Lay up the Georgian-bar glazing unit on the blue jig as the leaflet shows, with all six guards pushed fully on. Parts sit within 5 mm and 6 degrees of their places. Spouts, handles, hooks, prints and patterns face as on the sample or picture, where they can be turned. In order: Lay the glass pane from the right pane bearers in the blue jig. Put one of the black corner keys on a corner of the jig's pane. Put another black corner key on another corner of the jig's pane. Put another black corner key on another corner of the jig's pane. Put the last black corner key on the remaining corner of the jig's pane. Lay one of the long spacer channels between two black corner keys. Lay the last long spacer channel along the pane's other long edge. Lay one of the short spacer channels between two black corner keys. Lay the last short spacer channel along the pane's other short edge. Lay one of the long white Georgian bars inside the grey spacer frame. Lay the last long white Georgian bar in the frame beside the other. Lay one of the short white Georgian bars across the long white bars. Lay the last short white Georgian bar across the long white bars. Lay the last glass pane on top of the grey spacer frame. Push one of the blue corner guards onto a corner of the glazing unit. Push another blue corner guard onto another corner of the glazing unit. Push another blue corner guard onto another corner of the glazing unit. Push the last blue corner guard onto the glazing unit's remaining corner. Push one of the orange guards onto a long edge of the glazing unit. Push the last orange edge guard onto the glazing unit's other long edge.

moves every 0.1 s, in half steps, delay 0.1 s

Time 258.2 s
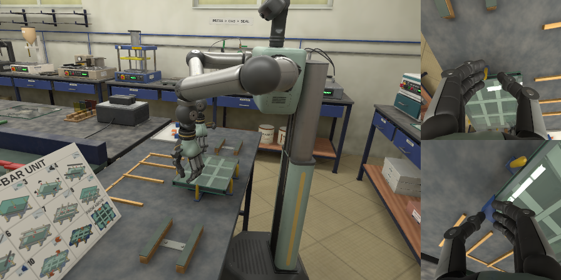C520 R489626547498600502549502413012t500480646i523510646m500510646r477510646e483523611 L483614463500600500412500548022t500521645i523481647m500481646r477482646e534518417

hold
hold
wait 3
R513498482t500529487i500492496m500492496r500492496
R510498485t500518493i500499498m500499498r500499498
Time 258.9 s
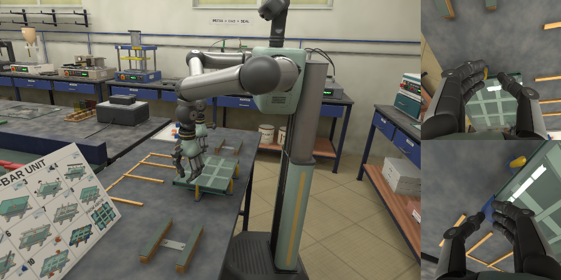C520 R489626547498600502549503413012t500480646i523509646m500509646r477509646e483523611 L483614463500600500412500548022t500521645i523481647m500481646r477482646e534518417

R510496490t500505498i500506500m500506500r500506500
R505492496t500500499i500508501m500508501r500508501
R499484512492496497500i500508501m500508501r500508501
R491480533494490498500t500503499i500504501m500504501r500504501
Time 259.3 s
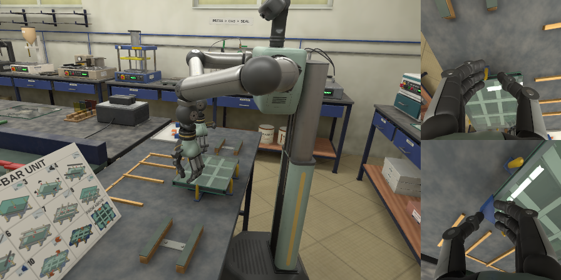C520 R489624547500600499550500413019t500479645i523516646m500516646r477516646e483523615 L484615462500600500412500548022t500521645i523481647m500481646r477482646e534518417

R485478560498480499500t500501499i500502500m500502500r500502500
R477478584500470500500i500501500m500501500r500501500e510468573
R472482602500462500500e517464590
R468488615500456500500
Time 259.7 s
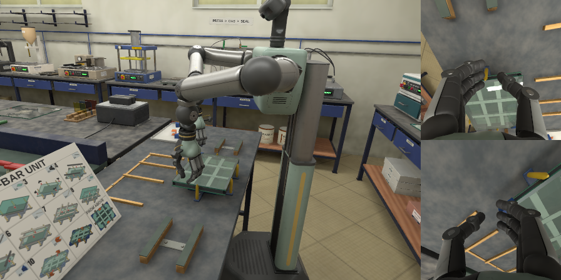C520 R485620561500600499564499423020t500480645i523518646m500518647r477518647e484518626 L484615463500600500412500548022t500521645i523481647m500481646r477482646e534518417

R469492620500452500500
R468494622500452500500
R467496619500454500500
R465498622502452501500e548482588
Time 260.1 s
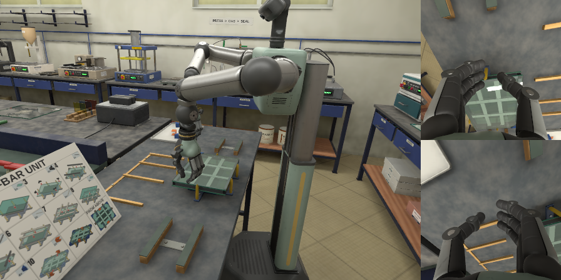C520 R477619587500600498587499450021t500480645i523518647m500519647r477518647e491514649 L484614463500600500412500548022t500521645i523481647m500481646r477482646e534519417

R468500622502452501500e549484576
R468500622502450501500e551488573
R467502619502452501500e548504563
R467502619502452501500e547516558
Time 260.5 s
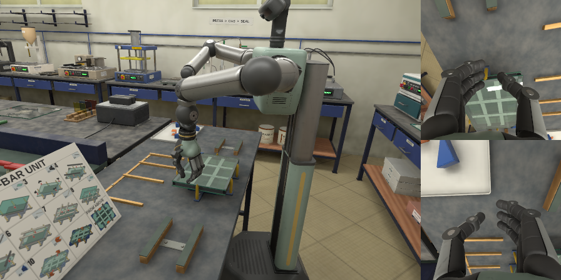C520 R468619617500600499599500488021t500480645i523518647m500519647r477518647e505511671 L484614463500600500412500548022t500521645i523481647m500481646r477482646e534519417

R467504619500452500500e546518552
R466506621500452500500e542522544
R467508623500450503500
R469508617500452503500e529518528
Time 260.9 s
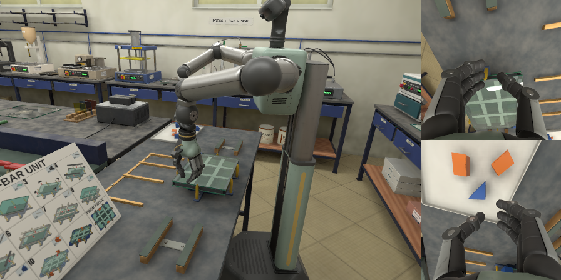C520 R460620643500600498597501524021t500480645i523518647m500519647r477518647e516515681 L484614463500600500412500548022t500521645i523481647m500481646r477482646e534519417

R467508619502452501500e519520518
R467510619502452501500e509516509
R467512619502452501500e502522504
R467512619503450502500e494524498
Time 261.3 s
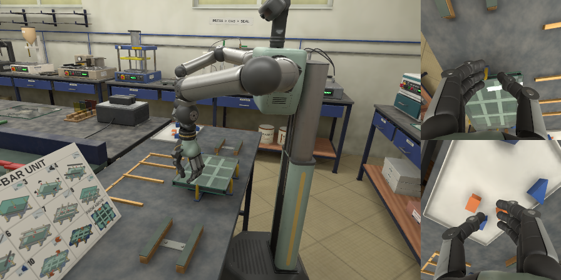C520 R453623669499600499583501556021t500480645i523518647m500519647r477518647e519520685 L484614463500600500412500548022t500521645i523481647m500481646r477482646e534519417

R468516615502452501500e481528489
R468516607502456501500e469526481
R476518586502464501500e467528477
R483516562502474501500
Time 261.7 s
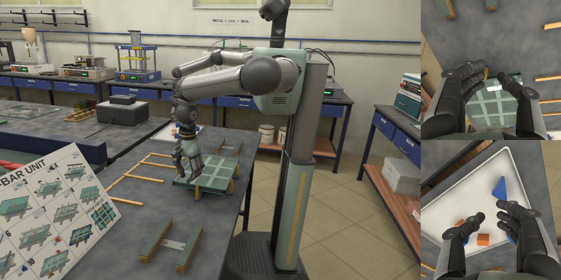C520 R446626690499600499563501578021t500480645i523518647m500519647r477518647e516524682 L483614463500600500412500548022t500521645i523481647m500481646r477482646e534519417

R492510536502486501500
R497504515502494501500
R502502504
R503500500502498501500
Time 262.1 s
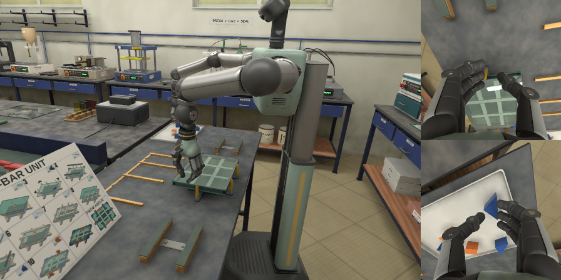C520 R444629697499600499555501584021t500480645i523518647m500519647r477518647e512527679 L484614463500600500412500548022t500521645i523481647m500481646r477482646e534519417

hold
hold
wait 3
R502498497
hold
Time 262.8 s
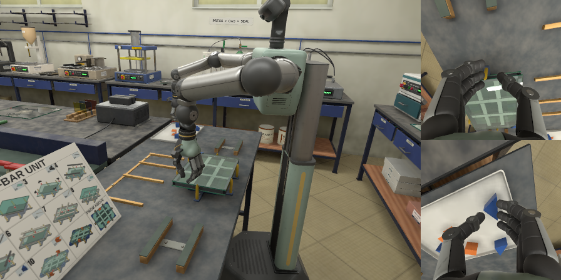C520 R444629697499600500554501584021t500480645i523518647m500519647r477518647e512527679 L484614463500600500412500548022t500521645i523481647m500481646r477482646e534519417

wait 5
R504500498
R504502498
R504508498
R504512498
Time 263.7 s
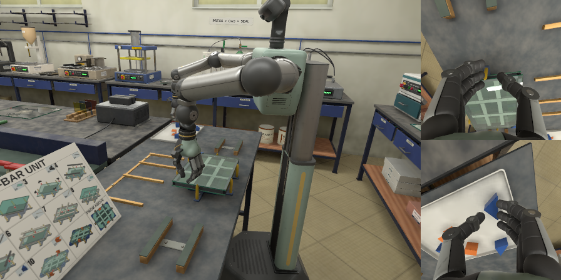C520 R444630697499600500554501584021t500480645i523518647m500519647r477518647e512528679 L484614463500600500412500548022t500521645i523481647m500481646r477482646e534519417

R503514500
R503514500
R503512500
R503508500
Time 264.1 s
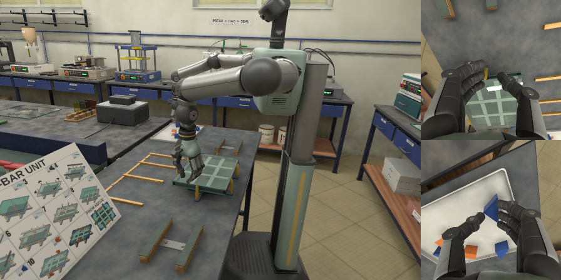C520 R445633697499600500554501584021t500480645i523518647m500519647r477518647e512530679 L483614463500600500412500548022t500521645i523481647m500481646r477482646e534519417

hold
hold
Rt500501500i500498500m500498500r500498500
Rt500504500i500495500m500495500r500495500
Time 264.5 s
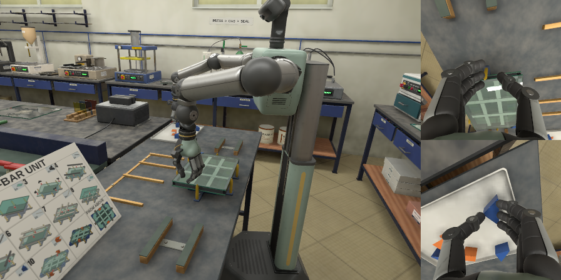C520 R445634697499600500554501584020t500480645i523518647m500518647r477518647e511530679 L484614463500600500412500548022t500521645i523481647m500481646r477482646e534519417

hold
Rt500504500i500495500m500495500r500495500
Rt500499500i500495500m500495500r500495500
Ri500495500m500495500r500495500
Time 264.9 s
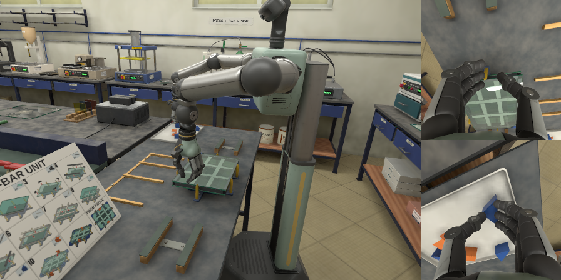C520 R445634697499600500554501584013t500483645i523514647m500513647r477514647e511530679 L484614463500600500412500548022t500521645i523481647m500481646r477482646e534519417

Ri500494500m500495500r500495500
Ri500494500m500494500r500494500
Ri500494500m500494500r500494500
Rt500506498i500497498m500497498r500497498
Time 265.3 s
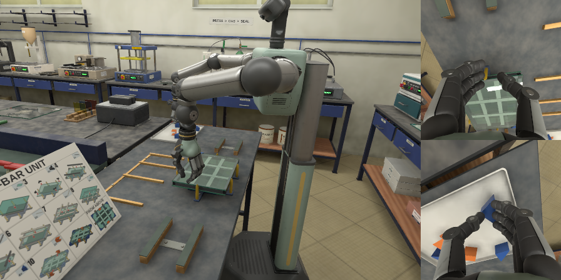C520 R445634697499600500554501584012t500479645i523509647m500509647r477509647e511530679 L484614463500600500412500548022t500521645i523481647m500481646r477482646e534519417

Rt500517494i500493496m500493496r500493496
Rt500526489i500489494m500489494r500489494
Rt500528486i500487493m500487493r500487493
R503496500
R503490500
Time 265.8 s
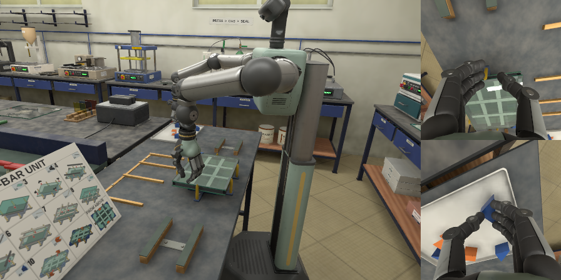C520 R445634697499600500554501584011t500479645i523508647m500508647r477509647e511530679 L484614463500600500412500548022t500521645i523481647m500481646r477482646e534519417

R503476500
R503464500t500527487
R502454497
R502450497
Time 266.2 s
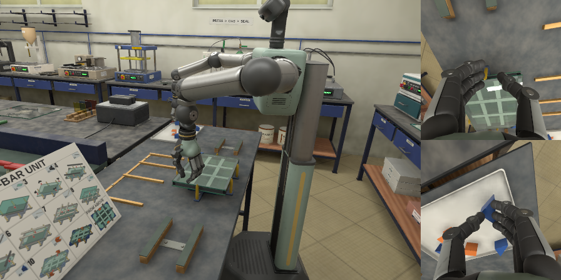C520 R445628697499600500554501584011t500480645i523509647m500509647r477509647e513526680 L484614463500600500412500548022t500521645i523481647m500481646r477482646e534519417

R501458498
R503470500
R503486500
R503494500
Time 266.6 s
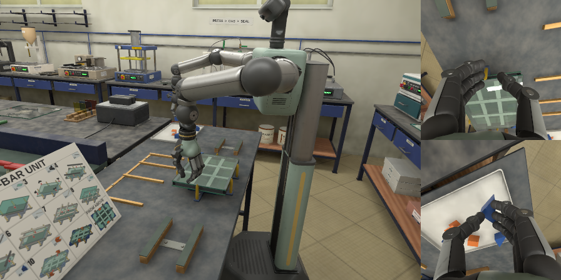C520 R445621697499600500554501584011t500480645i523509647m500509647r477509647e514523681 L484614463500600500412500548022t500521645i523481647m500481646r477482646e534519417

hold
hold
B500501500
B498507503
B493518508
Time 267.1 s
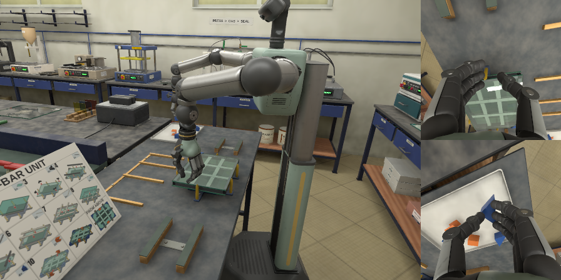C520 R444621696499600500554501584011t500480645i523509647m500509647r477509647e514523680 L484614462500600500412500548022t500521645i523481647m500481646r477482646e535519416

R503494495500500500500 B488531513
B485542517
B482550520
B479556523
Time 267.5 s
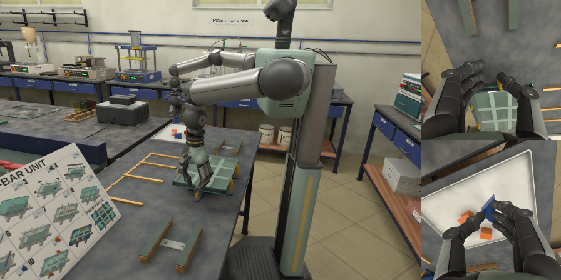C520 R444621671499600499550501587011t500480645i523509647m500509647r477509647e514523660 L495614440500600500410500544022t500521645i523481647m500481646r477482646e548519396

B478558524
B479556523
R502502504 B480553522
B482546520
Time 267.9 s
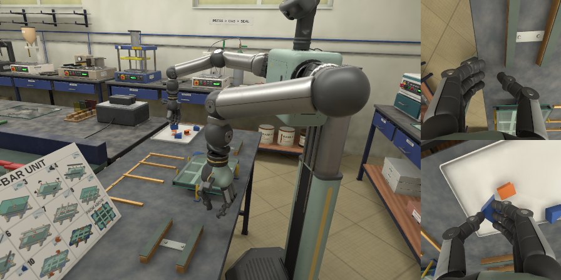C520 R445621640499600500544501590011t500480645i523509647m500509647r477509647e516523636 L511615412500600500407500538022t500521645i523481647m500481646r477482646e563519376

B487535515
R500504507 B491526511
B496513505
hold
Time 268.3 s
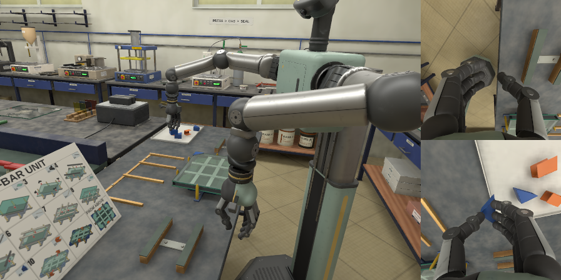C520 R447620618499600500540501591011t500480645i523509647m500509647r477509647e518523614 L522615393500600501406499534022t500521645i523481647m500481646r477482646e579519357

hold
hold
hold
hold
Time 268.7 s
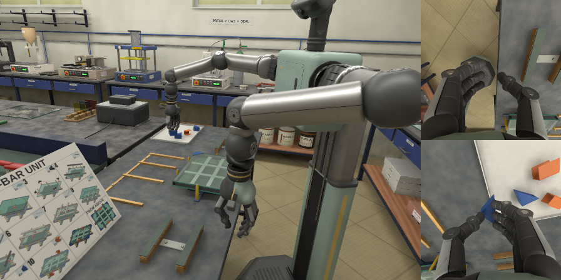C520 R447622620499600499541501591011t500480645i523509647m500509647r477509647e518523614 L521614396500600500406500534022t500521645i523481647m500481646r477482646e579519357

hold
hold
hold
hold
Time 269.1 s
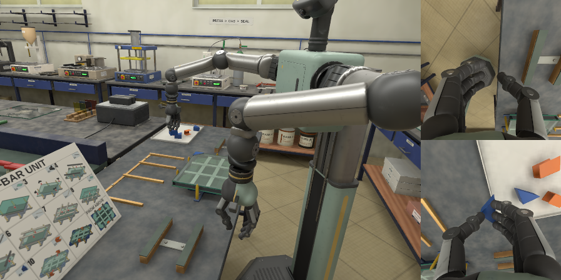C520 R447621619499600500540501591011t500480645i523509647m500509647r477509647e518523614 L522615394500600500406500534022t500521645i523481647m500481646r477482646e579519357

R503498500
R505494486500502500500
R506492467500504500500
R507490441500506500500
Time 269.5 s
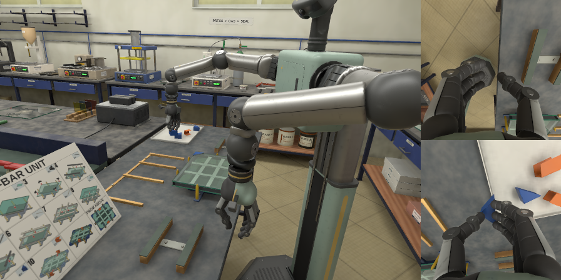C520 R447621616499600499542501591011t500480645i523509647m500509647r477509647e518523615 L522614395500600500406500534022t500521645i523481647m500481646r477482646e579519357

R510488419500510500500
R512486396500514500500
R513486382500516500500
R513488377500516500500
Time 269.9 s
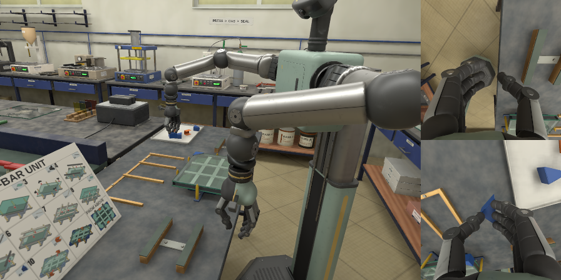C520 R449618595499600500550501586011t500480645i523509647m500509647r477509647e517521614 L522614395500600500406500534022t500521645i523481647m500481646r477482646e579519357

R513490374500516500500
R514492373498516499500
R514494376498516499500e466494451
R513494374500516500500e462478436
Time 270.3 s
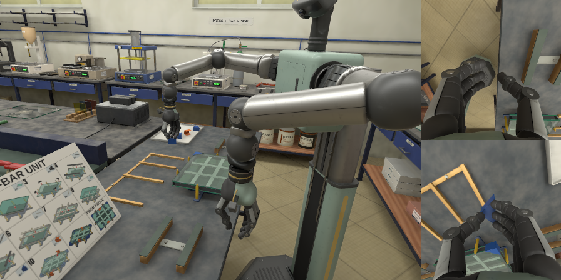C520 R452617571499600500559501581011t500480645i523509647m500509647r477509647e513521608 L522614395500600500406500534022t500521645i523481647m500481646r477482646e579519357

R513492377500516500500e460484428
R514492376498516499500e463496427
R513492377497516500500e465496421
R513494377499516502500e468488414
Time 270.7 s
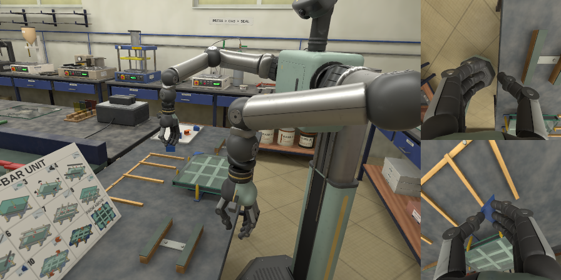C520 R454615544500600500568501573011t500480645i523509647m500509647r477509647e505518594 L522615394500600500406500534022t500521645i523481647m500481646r477482646e579519357

R513492377500516500500
R512492379500516500500
R513492377498516499500
R515494378497516500500e487494393
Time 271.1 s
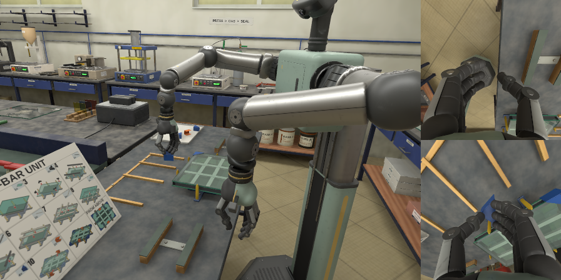C520 R457614513500600500578500563011t500480645i523509647m500509647r477509647e498518570 L522615394500600500406500534022t500521645i523481647m500481646r477482646e579519357

R514494380499516502500e494494388
R512498386499514502500e500506390
R512508396500512500500
R509524414500510500500
